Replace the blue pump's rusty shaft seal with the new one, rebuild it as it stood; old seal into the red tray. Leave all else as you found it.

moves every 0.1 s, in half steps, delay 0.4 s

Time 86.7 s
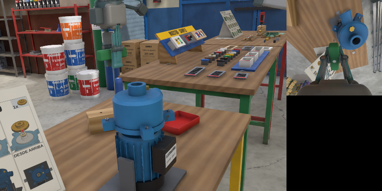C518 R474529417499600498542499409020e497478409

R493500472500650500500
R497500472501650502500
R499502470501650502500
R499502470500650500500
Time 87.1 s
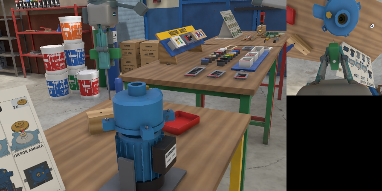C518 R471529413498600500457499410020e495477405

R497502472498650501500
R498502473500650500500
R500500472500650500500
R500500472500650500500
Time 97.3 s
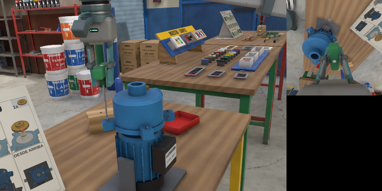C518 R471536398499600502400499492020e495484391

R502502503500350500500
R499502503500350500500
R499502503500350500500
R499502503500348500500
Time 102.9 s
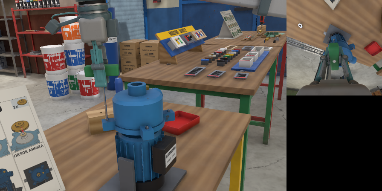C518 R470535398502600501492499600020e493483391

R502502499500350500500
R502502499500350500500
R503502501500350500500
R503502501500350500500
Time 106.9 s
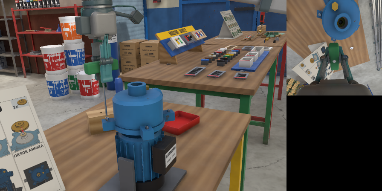C518 R471533399499600498536498407020e496481393

R499500498500650500500
R497500499500650500500
R497500499500650500500
R497500499500650500500
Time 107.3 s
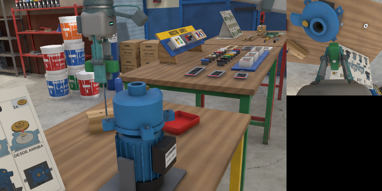C518 R471533398497600500450498413020e496481392

R497498499500652500500
R497498499500652500500
R497498502500650500500
R497500502500650500500
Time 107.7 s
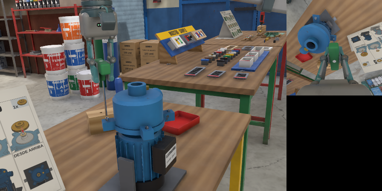C518 R471533398498600502401499483020e495481391

R499502503500650500500
R499504503500648500500
R499504503500632500500
R499506503500608500500
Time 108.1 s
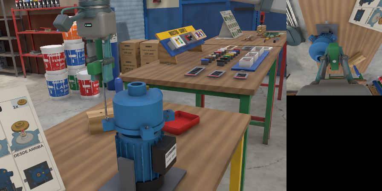C518 R470533398500600502425499566020e494481391

R500510500500568500500
R500514500500534500500
hold
R500508500
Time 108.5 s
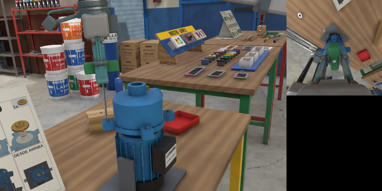C518 R470534399502600501493499600020e493482392

hold
hold
R500502500
R500496500
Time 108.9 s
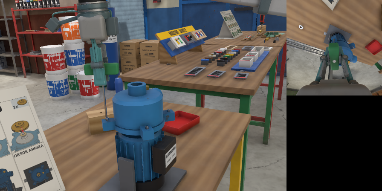C518 R470535399502600501508499600020e492483392

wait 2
R500502500500500500500
R500510500
hold
R500508500
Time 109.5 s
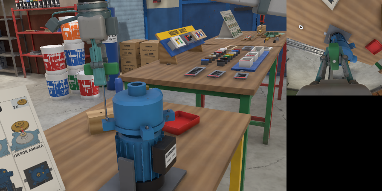C518 R470534399502600501508499600020e493482392

hold
hold
R500502500
R500496500
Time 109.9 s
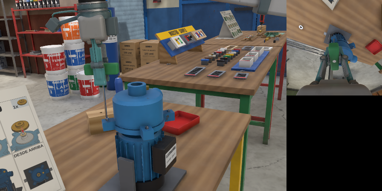C518 R470534399502600501508499600020e493483392

hold
R501496502
R501502502
R501510502
R500512500
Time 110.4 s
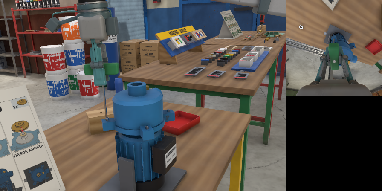C518 R470534399502600501508499600020e493482392

hold
hold
R499504498500466500500
R499504498500430500500
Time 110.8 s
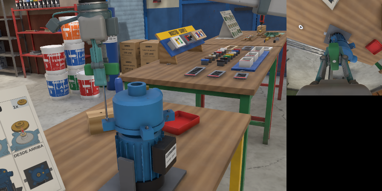C518 R470535399502600501508499600020e493483392

R499502498500392500500
R501502497500368500500
R501502497500356500500
R501502497500350500500
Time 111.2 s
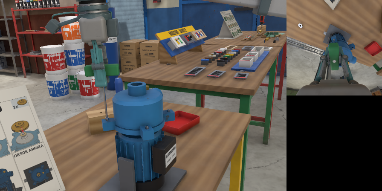C518 R470535399502600501492499600020e493483391

R501502497500350500500
R502502499500350500500
R502502499500350500500
R502502499500350500500
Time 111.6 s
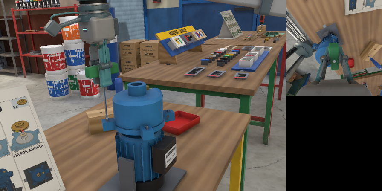C518 R470535398500600503423499564020e494483390

R503502501500348500500
R503502501500348500500
R503502501500348500500
R501502502500350500500
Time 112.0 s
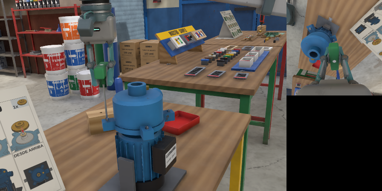C518 R471535398498600502402499481020e495483390

R501502502499350498500
R499502503499350498500
R499502503499350498500
R499502503500350500500
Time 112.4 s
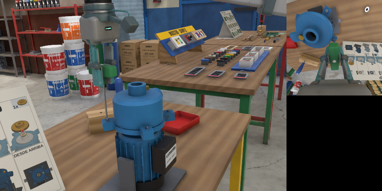C518 R471535398497600500453499412020e497483392

R499502503500350500500
R499502503500350500500
R498502501500348500500
R498502501500348500500
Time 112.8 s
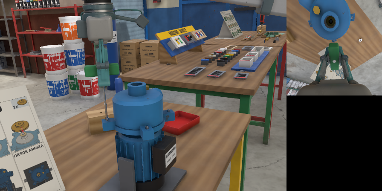C518 R471535399499600498538499407020e496483393

R498502501500350500500
R497502499500350500500
R497502499500350500500
R497502499500352500500
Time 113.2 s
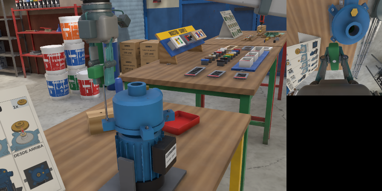C518 R471535399500600497596499471020e494483394

R497502499500364500500
R497502499500384500500
R497492499500422500500
R500484500500466500500
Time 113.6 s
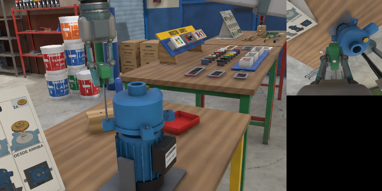C518 R471535399502600499584499555020e493483393

R500482500500524500500
R501488502500574500500
R501496502500614500500
R501498502500636500500
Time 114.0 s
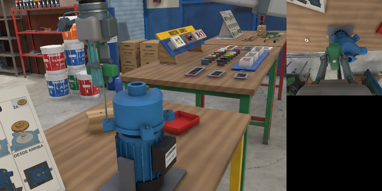C518 R470534399503600500545499589020e492482392

R503498501500646500500
R504498500500648500500
R504500500500650500500
R504500500500650500500
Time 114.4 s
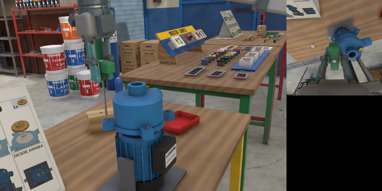C518 R470533399502600499585499552020e493481393

R502500499500650500500
R501500497500650500500
R501500497500650500500
R502500496500650500500
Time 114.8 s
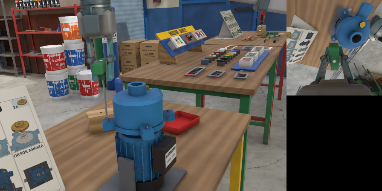C518 R471533399500600497595499468020e494481394

R501498497500650500500
R501498497500650500500
R499500498500650500500
R499500498500650500500
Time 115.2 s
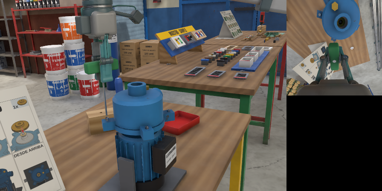C518 R471533399498600498536499407020e496481393

R498500497500652500500
R498500497498652501500
R497500499498650501500
R497500499500650500500
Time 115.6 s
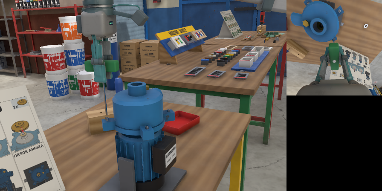C518 R471533398497600500451499413020e496481392

R496500500500650500500
R497500499500650500500
R498498501500650500500
R499498503500650500500
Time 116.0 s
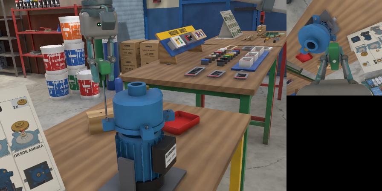C518 R471533398498600502401498483020e496481391

R498500504500652500500
R498504504500648500500
R499506503500632500500
R501506502500608500500
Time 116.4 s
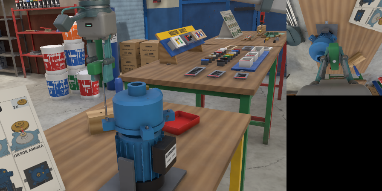C518 R470533398500600502424499565020e494481390

R500508500500568500500
R500512500500534500500
R500512500
hold
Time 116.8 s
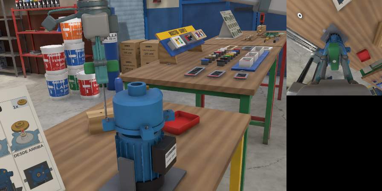C518 R470534399502600501493499600020e493482391

hold
R500502500500500500500
hold
hold
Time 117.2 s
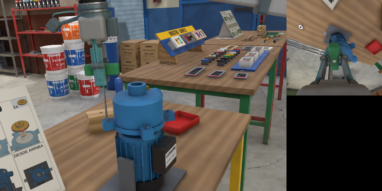C518 R470535399502600501508499600020e493483392

R500504500500466500500
R499502498500428500500
R499502498500390500500
R501502497500368500500
R501502497500356500500
R501502497500350500500
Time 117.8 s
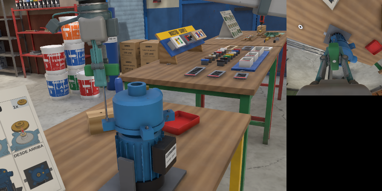C518 R470535399502600501499499600020e493483391

R501502497500348500500
R502502499500348500500
R502502499500348500500
R502502499500348500500
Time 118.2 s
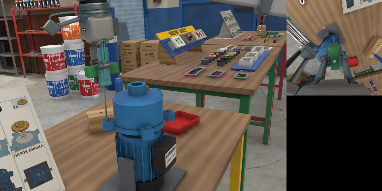C518 R470535398501600503431498572020e494483390

R503502501500348500500
R503502501500348500500
R501502502500348500500
R501502502500348500500
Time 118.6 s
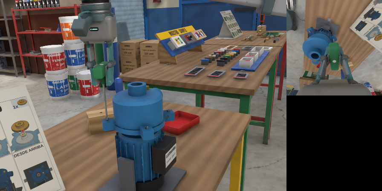C518 R471535398498600502400499492020e496483390

R501502502499348498500
R501502502499348498500
R499502503500350500500
R499502503500350500500
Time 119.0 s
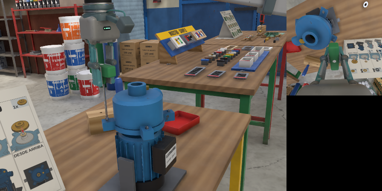C518 R471535398497600500443499418020e497483392

R499502503500348500500
R498502501500348500500
R498502501500350500500
R498502501500350500500
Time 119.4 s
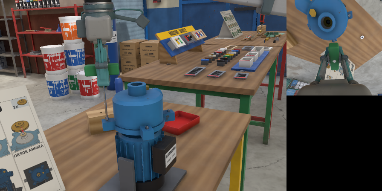C518 R471535399498600498527499404020e496483393

R498502501500350500500
R497502499500350500500
R497502499500350500500
R497502499502352499500
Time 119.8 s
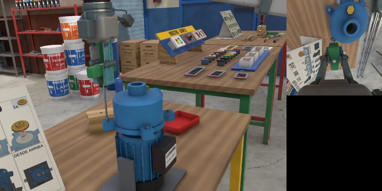C518 R471535399500600497592499460020e494483394

R497502499500364500500
R497502499500382500500
R497492499500422500500
R500484500500466500500
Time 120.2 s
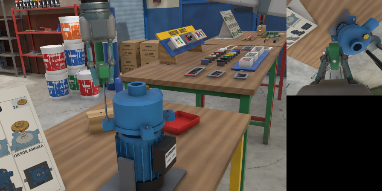C518 R471535399502600499589499545020e493483393

R500482500500520500500
R501486502500566500500
R501492502500606500500
R501496502500630500500
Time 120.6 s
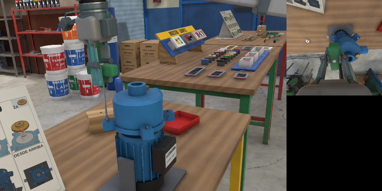C518 R470535399503600500546498589020e492482392

R503496501500644500500
R503496501500648500500
R503496501500650500500
R504496500500650500500
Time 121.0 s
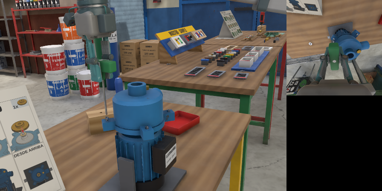C518 R470532399503600499577498564020e493481393

R503496498500650500500
R503496498500650500500
R501496497500650500500
R501496497500650500500
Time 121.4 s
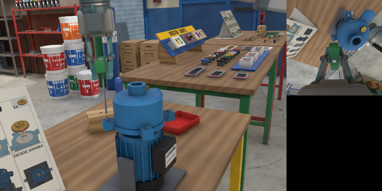C518 R471532399501600498599499483020e494480394

R501496497500650500500
R501496497500650500500
R500496496500650500500
R498496497500652500500
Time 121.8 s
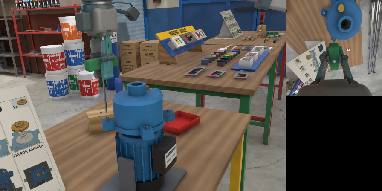C518 R471531399499600498550499413020e496479393

R498496497500652500500
R497496499500650500500
R497496499500650500500
R497496499500650500500
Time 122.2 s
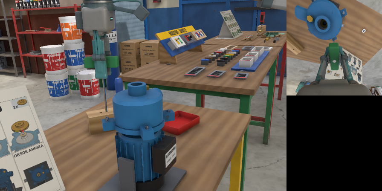C518 R471531398498600500465499407020e496479392

R497496499500650500500
R498496501500650500500
R498496501501650502500
R498496501501652502500
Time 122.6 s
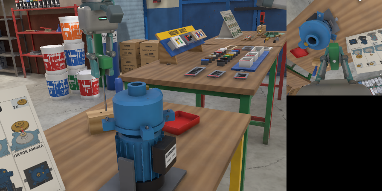C518 R471530398498600502405499468020e495478391

R498496501500652500500
R499496503500648500500
R498498504500636500500
R499498503500616500500
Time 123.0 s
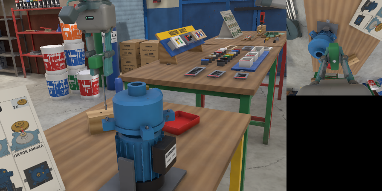C518 R470529398500600503415499553020e494478390

R499498503500578500500
hold
hold
hold
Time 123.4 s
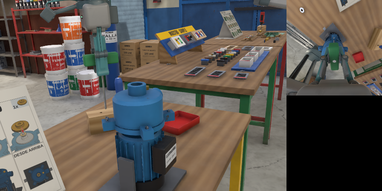C518 R470529398502600502483498599020e493477391

hold
hold
R502510499500482500500
R501520497500464500500
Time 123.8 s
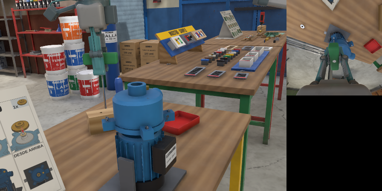C518 R470529399502600501508499600020e492477392

R501526497500454500500
R499526498500454500500
R500518500500468500500
R500512500
